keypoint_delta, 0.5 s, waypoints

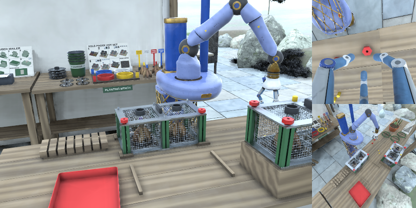R 595 508 1409, -1 100 0, 91 1 -41, 52, tips 0 -34 147, 29 17 147, -29 17 146. Base. Camera 584, -1 33 94, 100 3 0

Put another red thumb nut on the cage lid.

R508510507494499492508499505t500500500i500500500m500500500
